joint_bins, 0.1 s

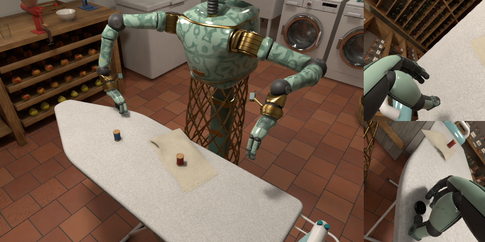R joints 102 38 1 81 -141 42 31, 351 -259 880, 0 0 -100, 20 98 0, 22, tips 13 15 91, 13 64 92, 5 36 63. L joints 121 111 59 122 63 56 -154, 345 383 1030, 7 1 -100, -99 -14 -7, 37, tips 12 -15 105, 18 -64 105, 3 -65 105. Torso joints 795. Camera 958 620 1618, -60 -52 -61, -65 76 0

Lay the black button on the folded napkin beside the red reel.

127 128 129 127 128 128 128 71 128 128 128 128 128 128 128 128 128 128 128 128 128 128 128 128 119 128 128 128 128 128 128 128 128 128 128
